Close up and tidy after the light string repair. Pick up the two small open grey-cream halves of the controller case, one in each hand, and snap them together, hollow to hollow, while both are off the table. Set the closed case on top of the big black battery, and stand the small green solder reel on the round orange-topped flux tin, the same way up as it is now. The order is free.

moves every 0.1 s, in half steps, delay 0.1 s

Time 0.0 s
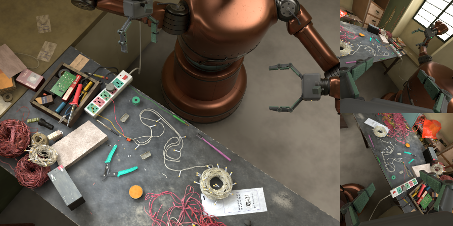C566 R488845469503581441429460442138e431853535 L610858435404528510500466594138e702906477

hold
R500496502e502494510 L500496502
R500486504e505480530 L500484504e504480506
R500472506e508462550 L500470504e507460514
R500456506498500500500e508442558 L500452506498500500500e505440518
R498442506e508428558 L500440506e503428520
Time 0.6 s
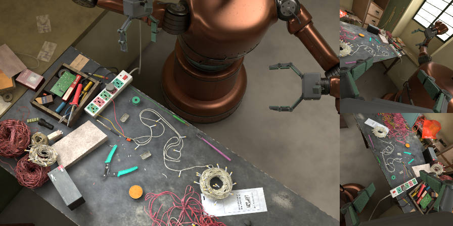C566 R488843469503581441429460442138e432848540 L610855435404528510500466594138e703901478

R498432504e506420550 L498432504e501422518
R500434502e504420542 L500436502e499424518
R500436502e503422536 L500436500e497426516
R500444500e501428532 L500444500e495432518
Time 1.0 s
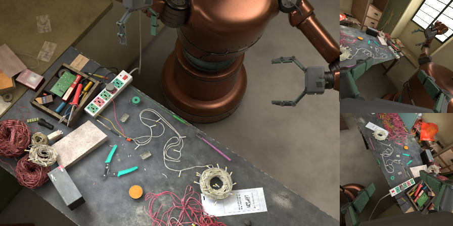C566 R488832470503580441429460442138e433835547 L610844436404528510500467594138e703888481

R500444500e501430530 L500444500e495434518
R500444500e501430528 L500444500e495434516
R500446500e501432526 L500446500e495436516
R500448500e499434524 L500450500e495438516
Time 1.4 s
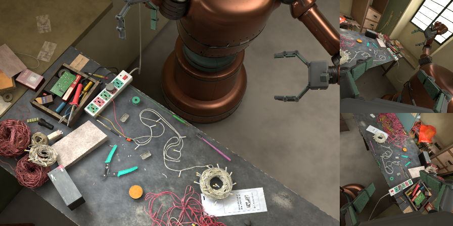C566 R488823470503580441429460442138e433823552 L610835436404528510500467594138e702878483

R500448500e499432524 L500450500e495438516
R502448500e501430524 L500448500e495436516
R502444500e501428522 L500446500e495434514
R502446500e501430522 L500448500e495436514
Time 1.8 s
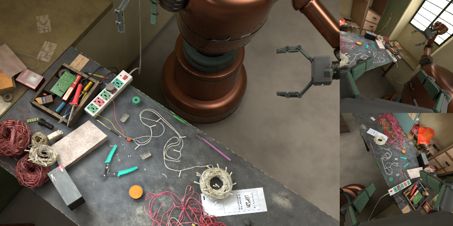C566 R488815470503580441429460442138e433812555 L610827436404528510500467594138e701868486

R500446498e501428522 L502446498e495436514
R500448498e503426524 L502448498e495434514
R500448498e503424526 L502450498e495434514
R500456498500500500500e505426530 L500458498e497440518
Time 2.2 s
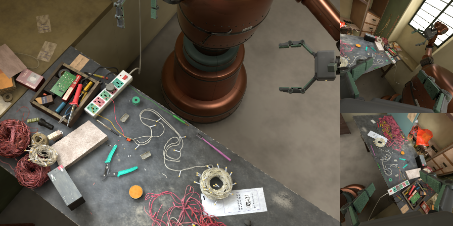C566 R488807470503580441429460442138e433803558 L610819435404528510500467594138e700860487

R502468498e507440530 L500470498e499454514
R500484498e509460524
Re507482514 L500496498502500500500
hold
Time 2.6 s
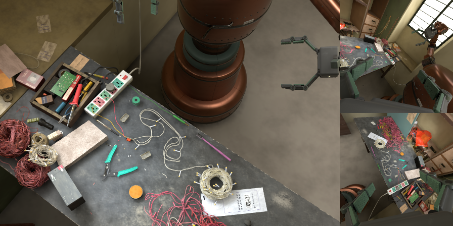C566 R488802469503581441429460442138e434793562 L610814435404528510500467594138e700852490

hold
hold
hold
R502500500500500500460 L502498500500500500460
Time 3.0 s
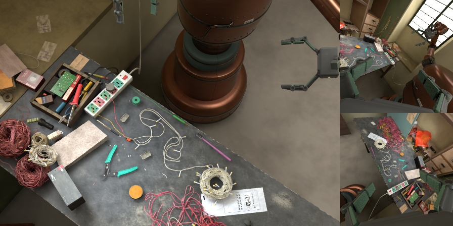C566 R488802469503580441429460442138e434792563 L610814435404528510500466594138e700852490

R502508496502504498460 L500502498500498500460
R502518490504510496460e493500480 L498506496498498498460
R503538480508520490500e486504459 L496514492498498496460
R505558470511532486500e481506439 L493522486496498496460
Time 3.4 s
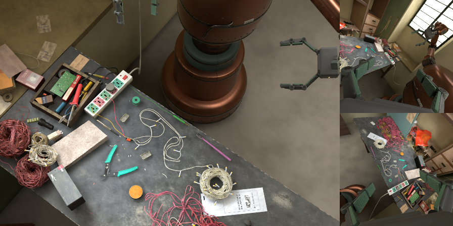C566 R489803468502581442426462444137e434792560 L610815435404528509499466594123e700852490

R506584456517544479460e485494433 L491532478496496494460
R508600446519554477460e491480432 L487542473494494494460
R508612442519560475460e497472432 L485552469494492492460
R508618444517564475460e501470432 L483560465492492490460
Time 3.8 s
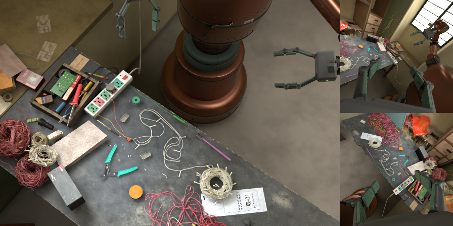C566 R490816461499586449411475461108e432790549 L608820431405531506496469595087e699853490

R508622446515568475467e501470430 L480570459492492488460
R506628446511570476500e501480422 L480576455489490486465
R506630450505574478500 L478580451489490486500
R506632454501576480500 L478580451489490486500
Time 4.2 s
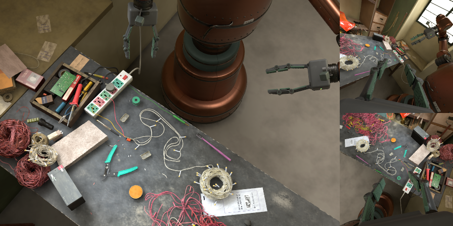C566 R490836452493591458401490495071e432787537 L605831424407537500490474596051e697855489

R504630462497578484500 L476580451489490486500
R505628470494578488500 L476580453489490486500
R501624480488578495500 L476580453489490486500
R500616488486578501500 L478580453489490486500
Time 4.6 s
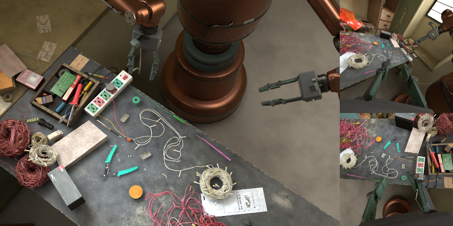C566 R491857446484591462407499537070e431791518 L601844417410544493483480597038e695858488

R498608498484578507500 L478580453489490486500
R496600506483578513500e531590343 L478580453489488486500
R493592514483576519500e544592346 L478580451489488486500
R491582518485574523500e552594356 L476578453489490486500
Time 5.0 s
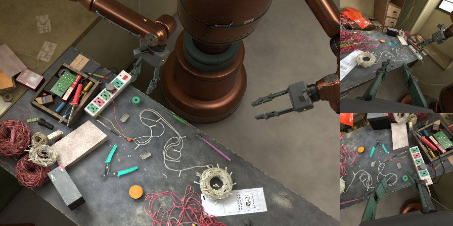C566 R491873445468588466428500569070e433801501 L598856410414549487478486597038e693860488

R489576520487564523500 L478574455489490486500
R487576521489556520500e550578404 L478570459490492488500
R485578517493544516500e543560430 L482562463492492490500
R485580513495532514500e534550449 L483554471492492490500
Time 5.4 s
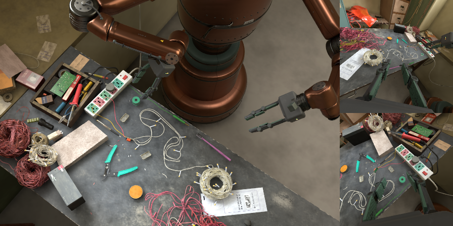C566 R489888448445580477461500592070e443817478 L594869401419554479471494596038e689863486

R486576507496520508500e519546471 L489546474
R488568502e511538486 L489536478494494494500
R492552502 L491526486
R494536500500502500500 L494516490
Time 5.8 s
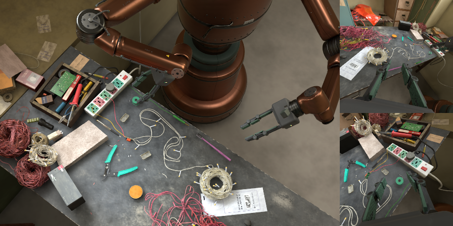C566 R486900449438577482472500596070e445824474 L592877397422557474468499595038e686865485

R498520500 L498510494498498498500
R498510500
L500500500
hold
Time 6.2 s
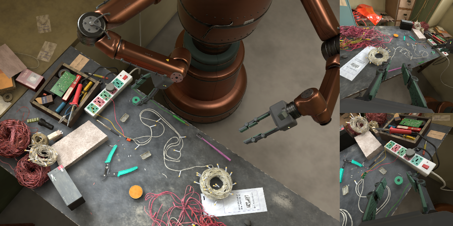C566 R486904449438577482473500596070e445825474 L591878396422557473467500594038e686865485

hold
hold
R498506502500500500482
R496516502
R494534504
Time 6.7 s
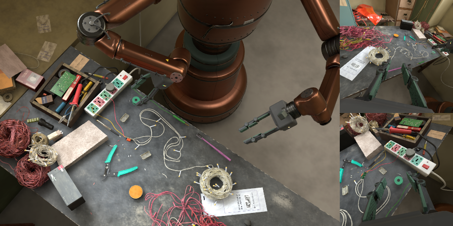C566 R486904449438577482473500596070e445825474 L591878396423557473467500594038e686865485

R494548502
R496548504
R498538502
R500524502
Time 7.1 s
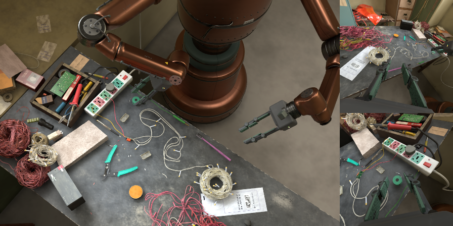C566 R485911449438577483473500596052e446829473 L591878396423557473467500594038e686865485

R500512500500498500471
hold
hold
hold
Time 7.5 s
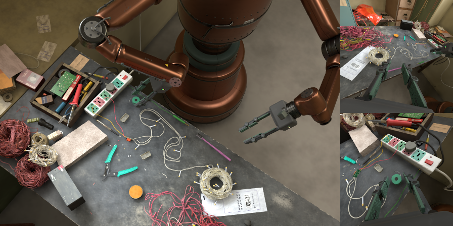C566 R485914449438577482472500596042e446830473 L591878396423557473467500594038e686865485

hold
hold
hold
hold
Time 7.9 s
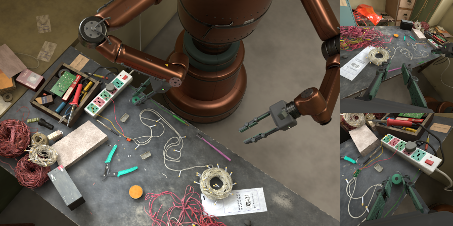C566 R485914449438577482472500596031e446830473 L591878396423557473467500594038e686865485

R500496502
R500488502
R500474500
R500452496
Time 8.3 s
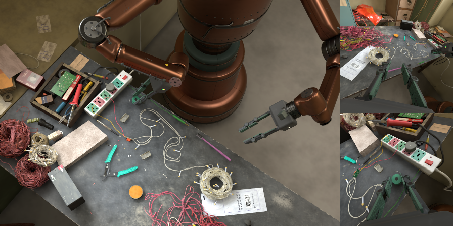C566 R485913450438577482472500596031e446830473 L591878396423557473467500594038e686865485

R502434488
R501428466500496500500
R501434438500492500500
R500452400500486500500
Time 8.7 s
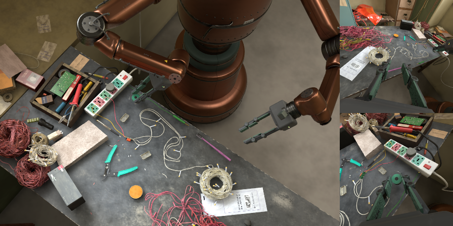C566 R485905448439577482471500596031e445825475 L591878396422557473467500594038e686865485

R503470368500480500500e515478483
R502484346498476500500e521488477
R503492334498474500500e527494471
R503496330498474500500e529504469
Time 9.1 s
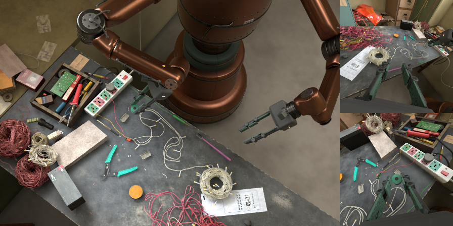C566 R485898426441577476462499592031e447821471 L591878396423557473467500594038e686865485

R501496330498474500500e531506467
R501498334496474500500e533508467
R501498338496474500500e537510464
R501496338496474500500e539512464
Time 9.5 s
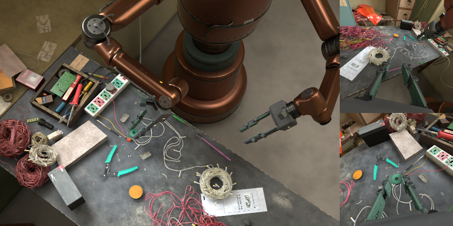C566 R485898399444577469450499586031e453823466 L591878396423557473467500594038e686865485

R501496334498474500500e548514458
R501498332498472500500
R501502334498474500500
R502510354496476500500
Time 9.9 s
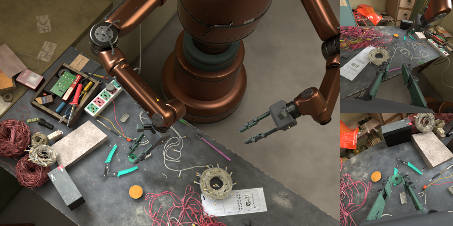C566 R485898373449577462439499579031e462825458 L591878396423557473467500594038e686865485

R503524380496480500500
R503538418496486500500
R502548450498490500500
R501546476498494500500
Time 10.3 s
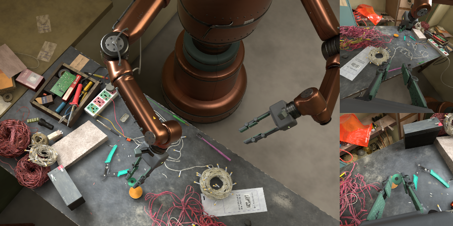C566 R485901355453577457432499573031e468829454 L591878396423557473467500594038e686865485

R500536490
R502522498
R500510500
hold
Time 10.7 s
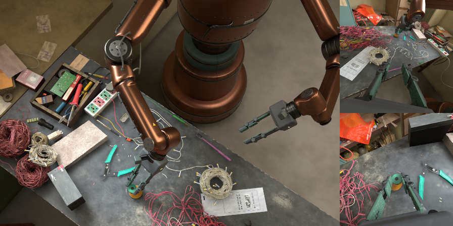C566 R485907352454577455430500571031e471833453 L591878396423557473467500594038e686865485

hold
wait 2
R502500500
R506502498
R510504498
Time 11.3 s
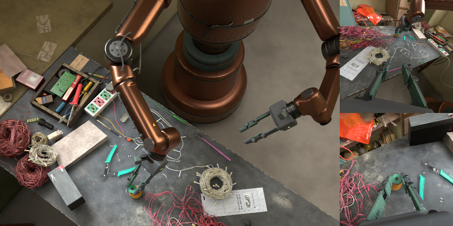C566 R485908352454577455430500571031e471833453 L591878396423557473467500594038e686865485

R512506496
R512506496
R512506496
R510506496
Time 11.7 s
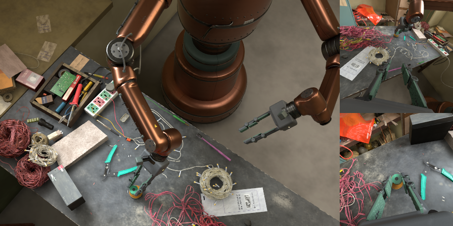C566 R487909351454577455430500571031e472833452 L591878396423557473467500594038e686865485

R506508498
R502510500
R502512502
R500514502
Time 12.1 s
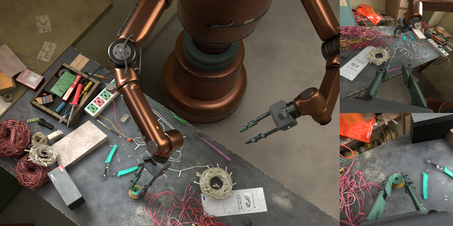C566 R488910351454577455430500571031e474834451 L591878396423557473467500594038e686865485

R502516502
R500500500
hold
hold
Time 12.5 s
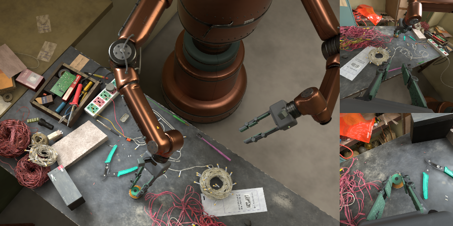C566 R488910351454576455430500571031e474835451 L591878396423557473467500594038e686865485

hold
hold
hold
R502500502500500500518
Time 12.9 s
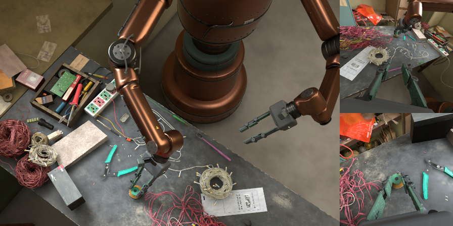C566 R488910350454577455430500571031e474835451 L591878396423557473467500594038e686865485

hold
hold
hold
hold
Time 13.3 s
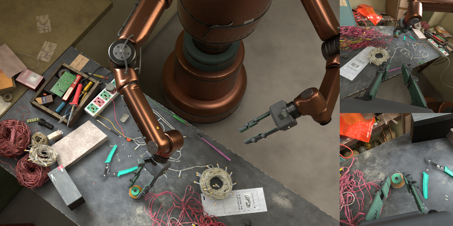C566 R488910351454577455430500571048e474835451 L591878396423557473467500594038e686865485

hold
R500494502
R500486502
R504472504
R506452508
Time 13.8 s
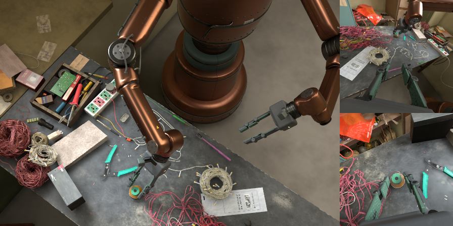C566 R488909351454577455430500571049e473834451 L591878396423557473467500594038e686865485

R511436516
R513426527498502502500
R514434549496506504489
R517454579494510506500
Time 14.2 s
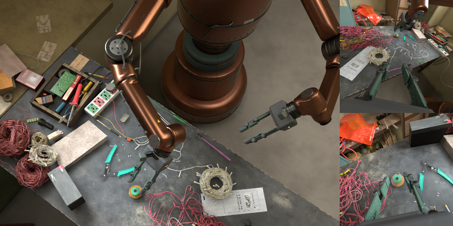C566 R490898355453576455430500572048e470828453 L591878396422557473467500594038e686865485

R519482609492516510500
R520506637491520514500
R520528647489522516500
R518544641489522516500
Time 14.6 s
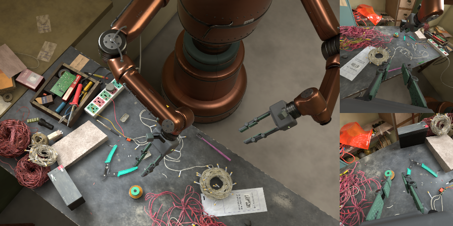C566 R493896371446571455436500577038e466826455 L591878396422557473467500594038e686865485

R515554617491520512500
R509564584494514508500
R506562550496510506500
R503552526e514524493
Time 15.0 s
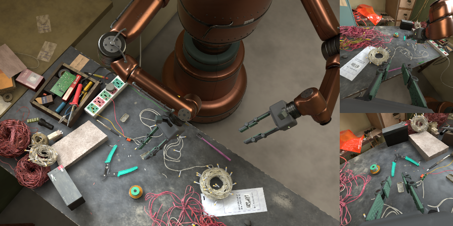C566 R495906389437565457444501583038e465832456 L591878396422557473467500594038e686865485

R502534510500502502500
R500518504
hold
hold
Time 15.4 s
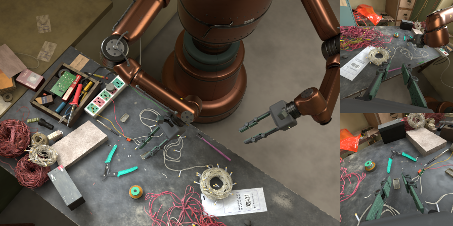C566 R496910390436564457444500583038e466834456 L591878396423557473467500594038e686865485

hold
hold
R500500500500500500493
R502502500
R506504500500502500500
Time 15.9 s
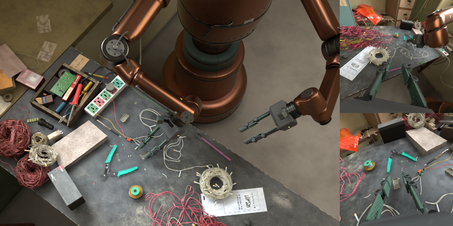C566 R496911390436564457444500583034e466834455 L591878396423557473467500594038e686865485

R508506500
R510506498
R508506498500502500500
R508506498
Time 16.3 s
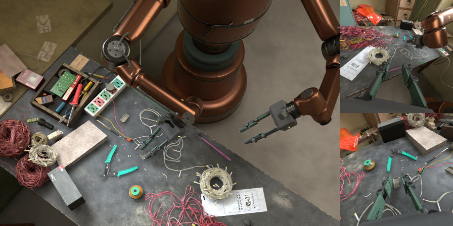C566 R497912390436564458445500584031e468835455 L591878396423557473467500594038e686865485

R506508498
R504510500
R502512500
R500512502
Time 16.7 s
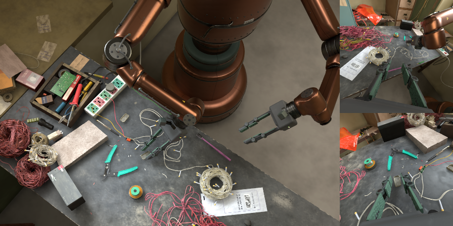C566 R498913390435564458446500584031e469836454 L591878396423557473467500594038e686865485

R500512500
R500510500
R500510500
R500510500
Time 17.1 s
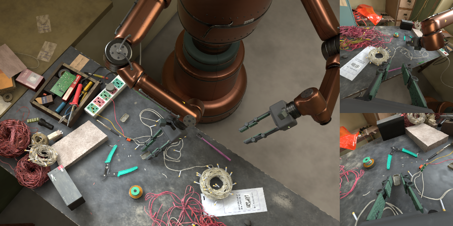C566 R498915390436564458446500584031e469837454 L591878396423557473467500594038e686865485

R500512500
R500512500
hold
R500500500
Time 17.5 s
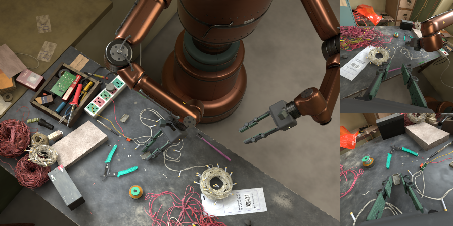C566 R498916389435564458446500584031e470838454 L591878396423557473467500594038e686865485

hold
hold
hold
hold
hold
